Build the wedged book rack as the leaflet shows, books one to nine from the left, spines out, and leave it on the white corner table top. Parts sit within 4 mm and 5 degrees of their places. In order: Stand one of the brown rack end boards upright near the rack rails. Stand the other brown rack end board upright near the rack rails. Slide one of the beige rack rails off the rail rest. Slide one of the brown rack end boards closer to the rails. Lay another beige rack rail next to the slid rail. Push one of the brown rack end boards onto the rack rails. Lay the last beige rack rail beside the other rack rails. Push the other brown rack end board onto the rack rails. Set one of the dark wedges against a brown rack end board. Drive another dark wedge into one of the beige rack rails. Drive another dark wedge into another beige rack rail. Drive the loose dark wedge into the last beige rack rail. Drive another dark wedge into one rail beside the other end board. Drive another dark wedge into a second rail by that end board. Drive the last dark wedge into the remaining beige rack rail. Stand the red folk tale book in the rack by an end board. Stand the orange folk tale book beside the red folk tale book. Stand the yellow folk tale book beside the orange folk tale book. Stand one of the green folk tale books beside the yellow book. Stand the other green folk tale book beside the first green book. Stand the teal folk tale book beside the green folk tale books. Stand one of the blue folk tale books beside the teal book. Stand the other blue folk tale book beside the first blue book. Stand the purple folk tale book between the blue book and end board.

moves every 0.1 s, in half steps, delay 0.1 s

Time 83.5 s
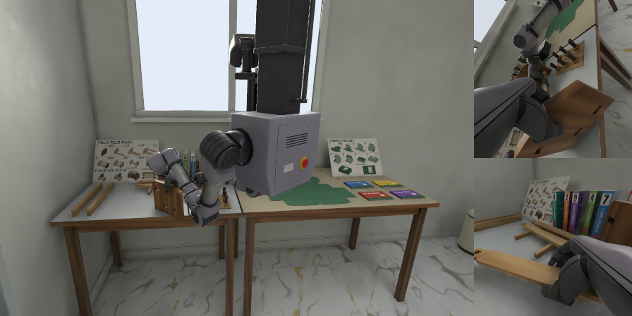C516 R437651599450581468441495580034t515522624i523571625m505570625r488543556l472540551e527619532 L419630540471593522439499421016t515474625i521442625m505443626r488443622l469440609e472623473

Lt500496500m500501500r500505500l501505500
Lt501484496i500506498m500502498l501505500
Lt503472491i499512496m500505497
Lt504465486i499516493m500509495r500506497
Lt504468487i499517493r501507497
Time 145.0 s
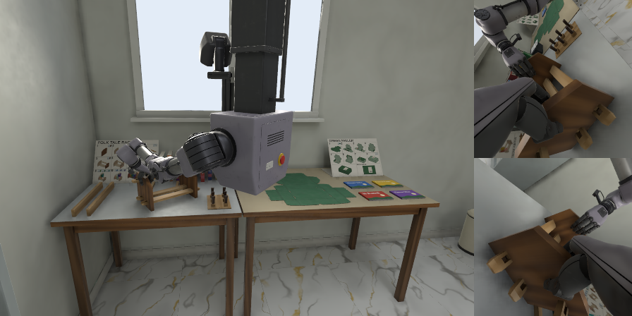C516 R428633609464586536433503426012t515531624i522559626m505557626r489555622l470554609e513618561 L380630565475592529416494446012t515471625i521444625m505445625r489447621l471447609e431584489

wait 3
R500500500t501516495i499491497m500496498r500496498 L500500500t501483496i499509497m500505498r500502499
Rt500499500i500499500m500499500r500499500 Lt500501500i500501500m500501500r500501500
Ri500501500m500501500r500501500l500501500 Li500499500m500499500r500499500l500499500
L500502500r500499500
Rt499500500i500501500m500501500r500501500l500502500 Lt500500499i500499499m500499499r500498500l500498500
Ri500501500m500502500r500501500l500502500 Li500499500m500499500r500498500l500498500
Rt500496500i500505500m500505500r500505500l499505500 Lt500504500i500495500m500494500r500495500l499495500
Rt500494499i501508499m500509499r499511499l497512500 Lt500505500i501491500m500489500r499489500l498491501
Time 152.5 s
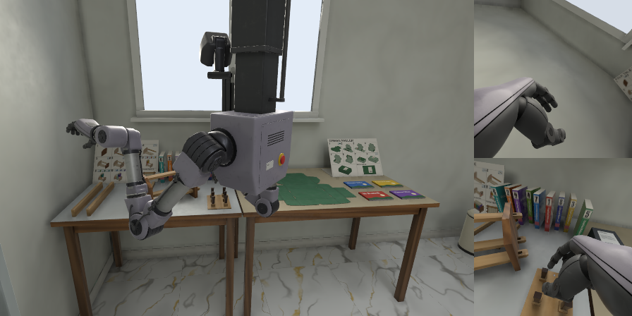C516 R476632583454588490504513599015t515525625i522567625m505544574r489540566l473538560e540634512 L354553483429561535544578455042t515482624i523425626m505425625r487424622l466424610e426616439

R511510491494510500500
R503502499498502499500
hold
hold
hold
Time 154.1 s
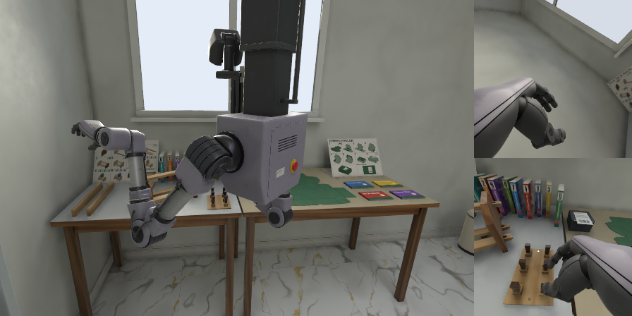C516 R492634568453588493514516598015t515525625i522567625m505544574r489540566l473538560e551634492 L363553478431561540541578453042t515482624i523425626m505425625r487424622l466424610e432616428

hold
hold
R498520500
R497540495498502500500
R500552494498502501500
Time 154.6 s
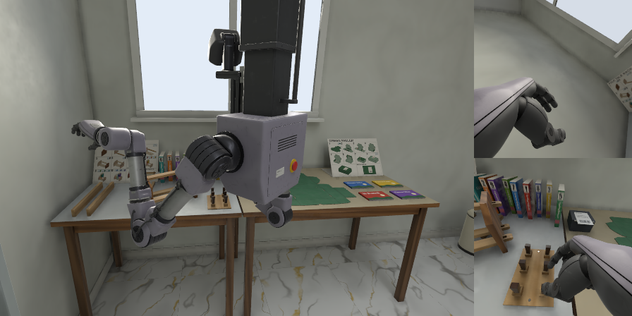C516 R492637568453588493515516598015t515525625i522567625m505544574r489540566l473538560e552634489 L363553478431561540541578453042t515482624i523425626m505425625r487424622l466424610e432616428

R499552496
R500546498500502500500
R500534500
R498518500
hold
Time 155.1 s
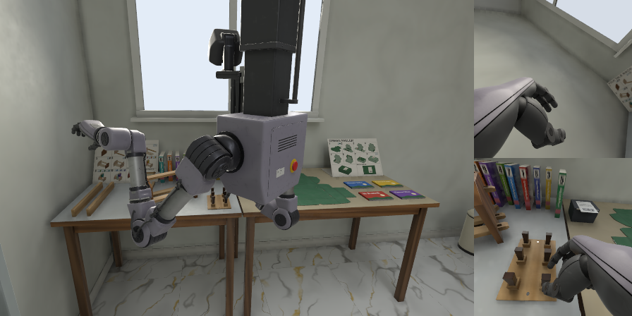C516 R492648567453588492516517597015t515525625i522567625m505544574r489540566l473538560e557633486 L363553477431561540541578453042t515482624i523425626m505425625r487424622l466424610e432616428

hold
hold
Rt500506500i500497500
Rt500507500i500496500
Rt500507500i500496500
Rt500506499i500495500
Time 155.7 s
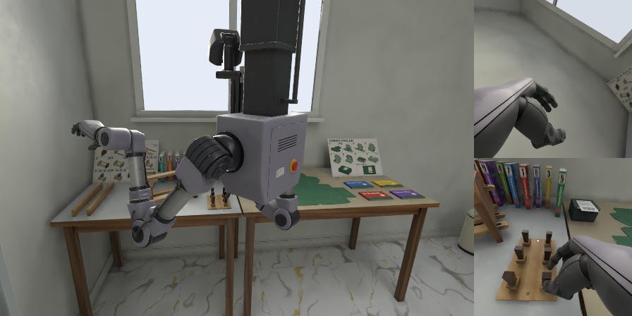C516 R492648567453588493516517597007t515532625i522564625m505544574r489540566l473538560e557633485 L363553478431561540541578453042t515482624i523425626m505425625r487424622l466424610e432616428

Rt500505500i500495500
Rt500505500i500495500
Rt500502500i500495500
Rt500499500i500495500
Rt501506498i500496498r500500499
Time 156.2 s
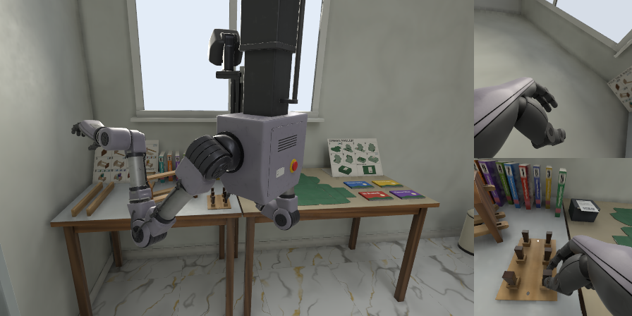C516 R492648567453588493516517597002t515534625i521558626m505544574r489540566l473538560e557633485 L363553478431561540541578453042t515482624i523425626m505425625r487424622l466424610e432616428

Rt501513496i499491496m500500497r500500497l500500498
Rt502520493i499486494
Ri499485493m500500497r500500497l500500497
R500488500m500500497r500500497
R500464502i499485494m500500497l500500498
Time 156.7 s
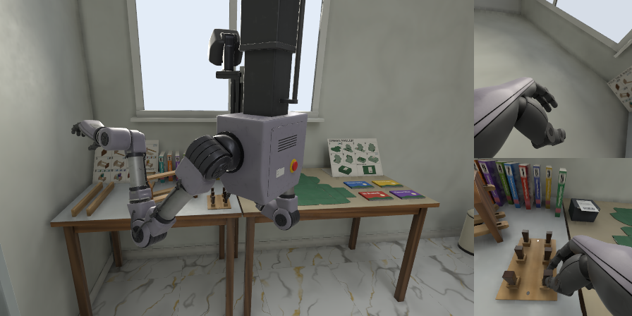C516 R492647566453588492516517597000t513537624i521557625m505544571r489540562l473538557e556633485 L363553477431561540541578453042t515482624i523425626m505425625r487424622l466424610e432616428

R490444514503494503500t504517494m500500497r500500497l500500498
R472434536509484504500i499485494m500500497r500500497l500500498
R450438559515476506500
R426448578520470509500t506516494i499484493m500500497r500501497l500501498
R410466586524466510500
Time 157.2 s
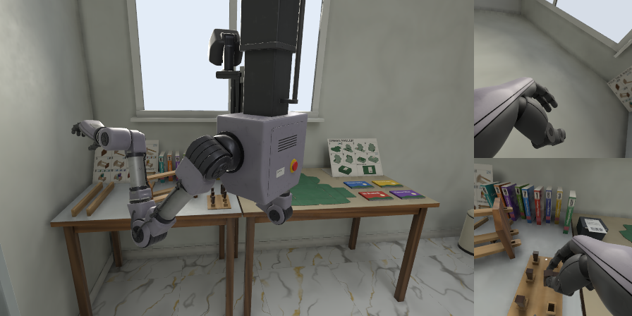C516 R481632578450586494499507600000t513538624i521558625m505544566r489540558l473538554e551634505 L363553478431561540541578453042t515482624i523425626m505425625r487424622l466424610e432616428

R399486588524464510500m500500497l500501498
R398506581524466510500m500501498r500501499l500501498
R400524575524468512500
R414530560520472511500
R440528542516480508500
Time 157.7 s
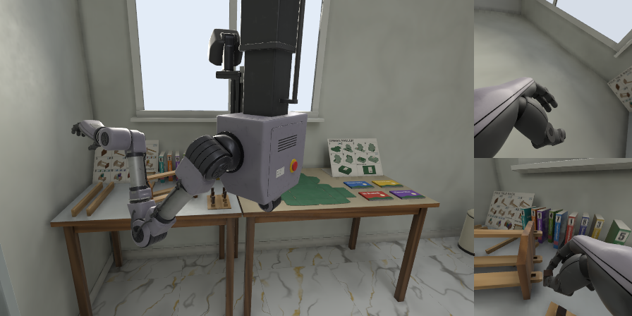C516 R455634599444583494468485594000t514538624i521558625m505545563r488542556l472539552e541630524 L363553478431561540541578453042t515482624i523425626m505425625r487424622l466424610e432616428

R465520524511488505500
R486512507
R498504501
hold
hold
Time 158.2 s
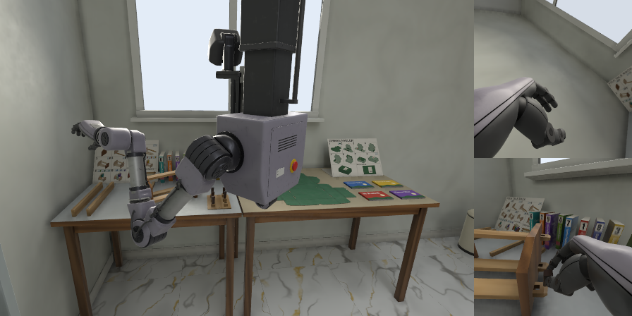C516 R450636603443582495464480591000t514538624i521558625m505545563r488542556l472539552e539629526 L363553478431561540541578453042t515482624i523425626m505425625r487424622l466424610e432616428

hold
R492506492503506505500
R484510483504512509500
R482512481504514509500
R485510486504512507500
R490508491
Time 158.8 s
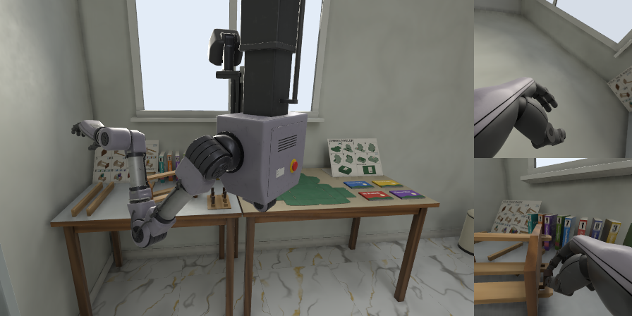C516 R447638600438579502472476593000t514538624i521558625m505545563r488542556l472539552e535631517 L363553477431561540541578453042t515482624i523425626m505425625r487424622l466424610e432616428

R497508495501502502500
R500508498
hold
R503502497
R503500495t506516494m500500499r500501499l500501499
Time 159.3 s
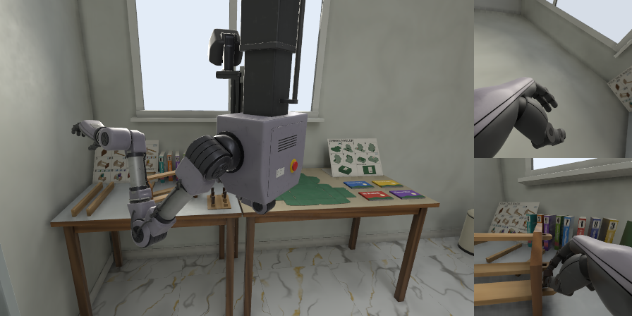C516 R446639599437577504475474593000t514538624i521558625m505545563r488542556l472539552e535632515 L363553478431561540541578453042t515482624i523425626m505425625r487424622l466424610e432616428

R503500497495500497500
R500498500490500491500
R496496507485500486500
R493496511482500483500t505512497i499489496
R491496510480500482500t504507498i499493498
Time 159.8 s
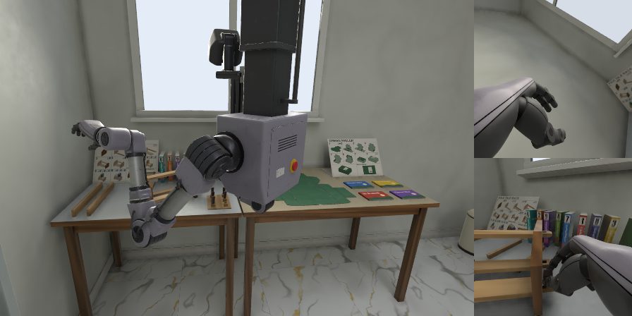C516 R446639599443582497473485595000t515537624i521557625m505545562r488543555l472540551e531630520 L363553477431561540541578453042t515482624i523425626m505425625r487424622l466424610e432616428

R491498510480498482500t504508498m500500501r500500501
R491500510481498485500l500500501
R492502508485500488500
R494506507490500491500t502509497i499492497
R495510503495500495500t502511496i499490496
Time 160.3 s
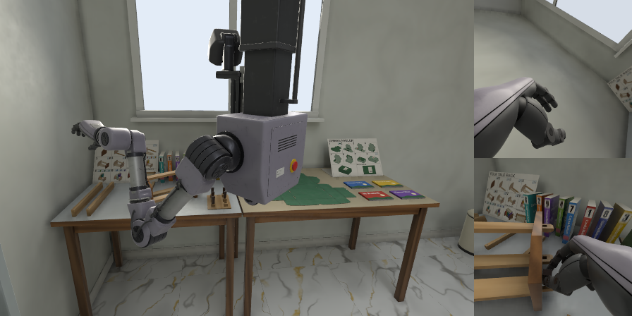C516 R444639601454587483472504596000t517536625i521558626m505545563r488543556l472540551e524625528 L363553478431561540541578453042t515482624i523425626m505425625r487424622l466424610e432616428

R498506501
Rl500500499
Rm500500499
hold
R500502500498500500500
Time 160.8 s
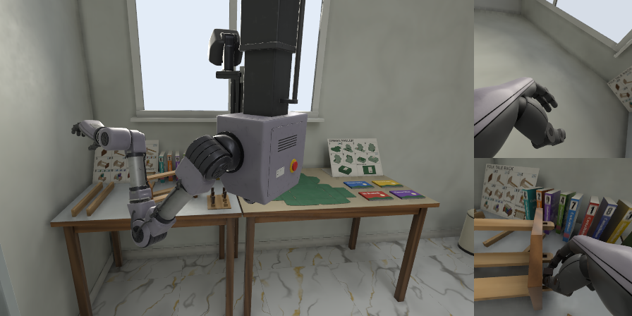C516 R444640601456588482472506596000t516537624i521558625m505545563r488543556l472540551e523625529 L363553478431561540541578453042t515482624i523425626m505425625r487424622l466424610e432616428

R496508501495500497500
R493514504493502494500
R493518504492502492500
R495520503490500491500
R498518501491500494500t501511497i499489496r500500499
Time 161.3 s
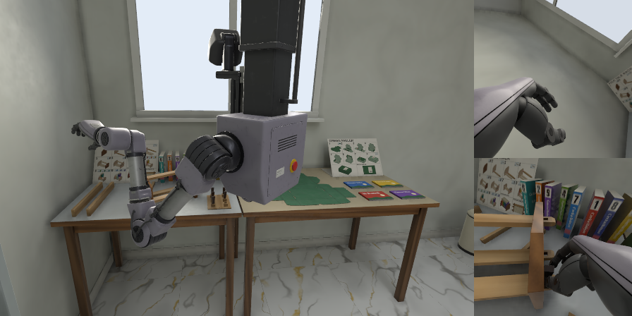C516 R443644602460589476473514595000t516536624i521558625m505545562r488543556l472540551e520622531 L363553478431561540541578453042t515482624i523425626m505425625r487424622l466424610e432616428

R500516502495500495500
R500514500497500497500t501512496
R499512498t503514495i499487495
R499508498498500500500t504516494i499486494
Rt504517494i499484493
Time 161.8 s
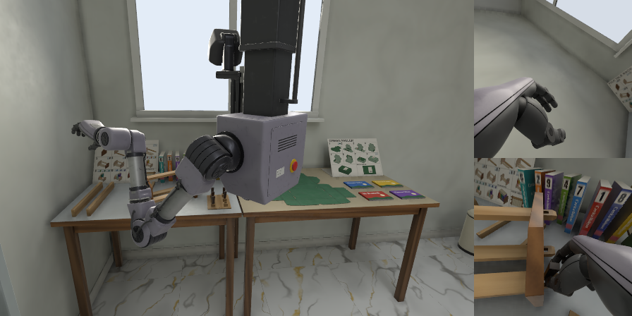C516 R443646602462589473473517595000t515537624i521557625m505545562r488543555l472540551e520622532 L363553478431561540541578453042t515482624i523425626m505425625r487424622l466424610e432616428

R500504498
hold
hold
R500500498
hold
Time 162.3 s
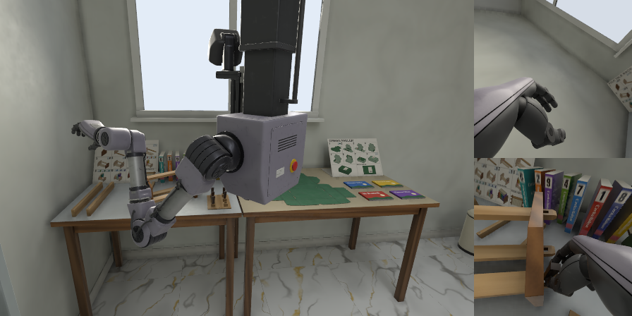C516 R443646602462589473473518595000t514537624i521557625m505545562r488543555l472540551e520622532 L363553478431561540541578453042t515482624i523425626m505425625r487424622l466424610e432616428

hold
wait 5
Ri499485494
Rt502508498i499493498
Rt500499500i500499500
Ri500501500
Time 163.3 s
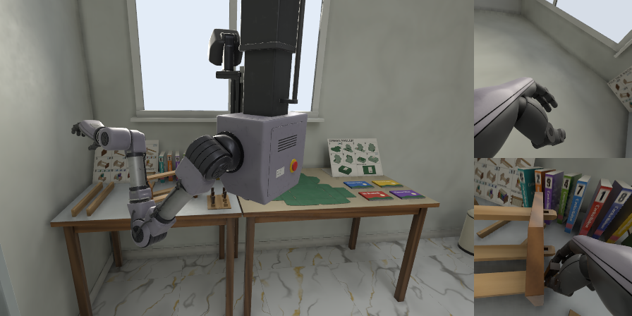C516 R443646602462589473473518595000t514537624i521558625m505545562r488543555l472540551e520622532 L363553478431561540541578453042t515482624i523425626m505425625r487424622l466424610e432616428

Rt500499500
Ri500501500
Rt500499500i500501500
Rt501494500i501505500m500500501r500499501l500500501
Rt501491500i501508500m500499506r500499505l500499504
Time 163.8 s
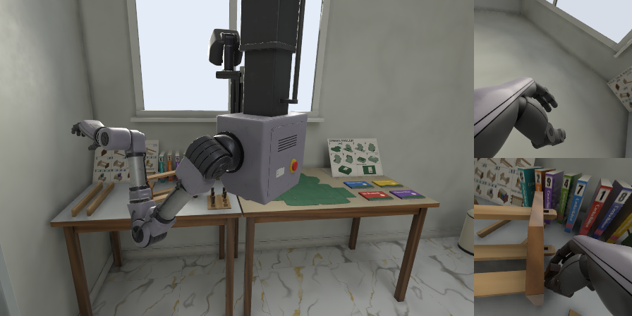C516 R443646602462589473473518595003t514534624i522560625m505545562r488543555l472540551e520622532 L363553478431561540541578453042t515482624i523425626m505425625r487424622l466424610e432616428

Rt501494500i501506500m500500507r500499505
Rt501495500i500502500m500500507r500499505l500499504
Rm500500506r500499505l500499504
Rt501497500m500499505r500499505l500499504
R505492503r500499504l500499504
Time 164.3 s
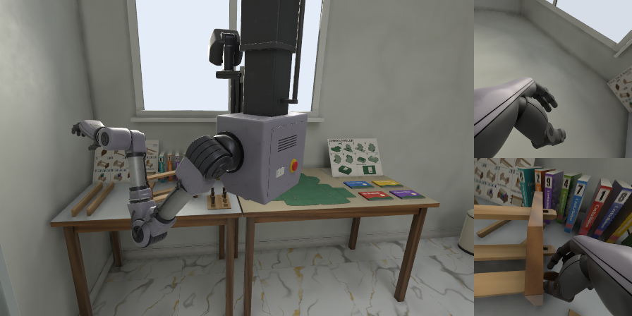C516 R443646602463589473473518595011t514528624i522566625m505544572r489541563l473539557e520622532 L363553478431561540541578453042t515482624i523425626m505425625r487424622l466424610e432616428

R512480511t502497501
R518474517
R524474521t500501500
R517482515
R507494506
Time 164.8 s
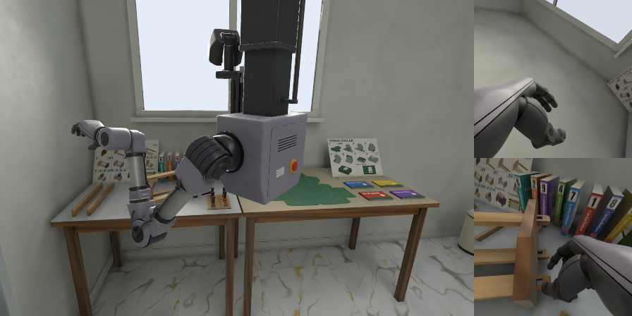C516 R447641606462589473473518595013t516526624i522565625m505543574r489540566l473538560e523621537 L363553478431561540541578453042t515482624i523425626m505425625r487424622l466424610e432616428

hold
hold
hold
R520498487500504500500t500498500i500502500
R543496470500510500500
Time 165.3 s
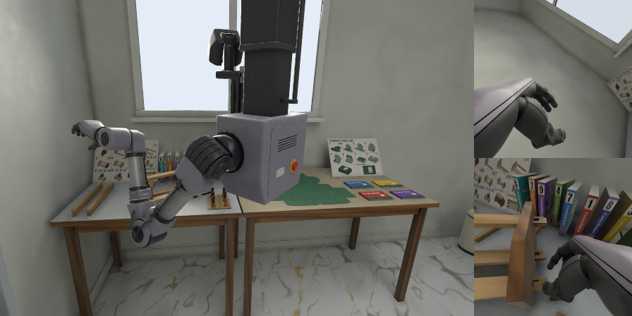C516 R448640606462589473474518595013t515527624i522565625m505543574r489540566l473538560e524622536 L363553478431561540541578453042t515482624i523425626m505425625r487424622l466424610e432616428

R570496454502516500500
R589496442502522500500
R601496437500526500500
R605498438500528500500
R604504442500530502500
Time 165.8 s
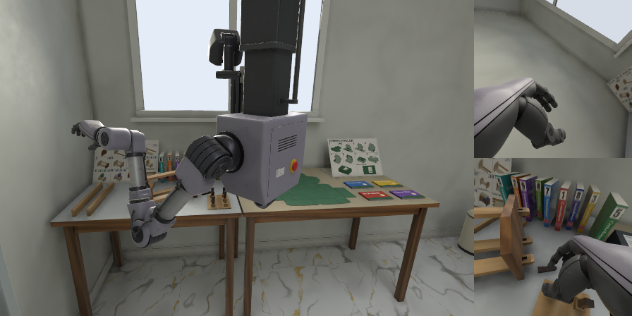C516 R470639592457589483493516598015t515525624i522567625m505543574r489540566l473538560e545632521 L363553478431561540541578453042t515482624i523425626m505425625r487424622l466424610e432616428

R596510448500530502500
R574512461500524500500
R548510475500518500500
R523506490
hold
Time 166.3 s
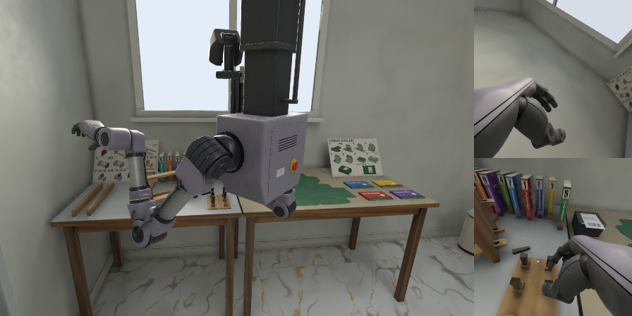C516 R490641581453588493515515598015t515525624i522567625m505543574r489540566l473538560e560634509 L363553477431561540541578453042t515482624i523425626m505425625r487424622l466424610e432616428

hold
hold
R500500500
hold
R500502500
R499516498500502500500
